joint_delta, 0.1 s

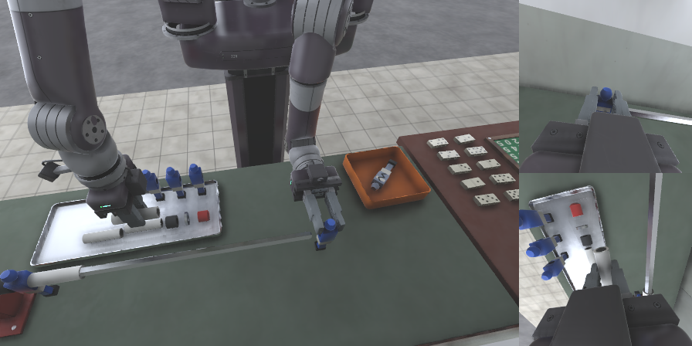R joints 20 29 45 75 0 30 -110, 446 -332 952, 1 -1 -100, 100 0 1, 23. L joints -32 60 57 66 32 -92 2, 529 32 950, 100 -1 0, -1 -100 2, 29. Torso joints 819. Base. Camera 733 -126 1390, -62 9 -78, 16 99 -2

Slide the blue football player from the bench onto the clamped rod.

R500500500500500500500494 L480502492494517515500492 B500500500
